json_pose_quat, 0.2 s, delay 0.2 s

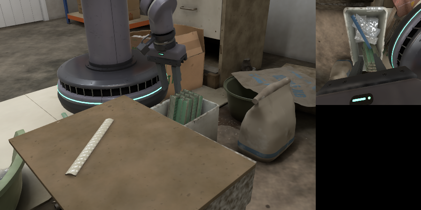R 326 2 267, -5 20 -98, -97 -24 0, 36. Camera 935 -593 653, -66 58 -47, 67 74 -4
{"arm": {"position": [0.326, 0.002, 0.267], "rotation": [0.066, -0.783, 0.613, 0.081], "gripper": 0.036}}

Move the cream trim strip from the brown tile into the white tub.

{"arm": {"position": [0.338, -0.029, 0.300], "rotation": [0.025, -0.809, 0.584, 0.057]}}
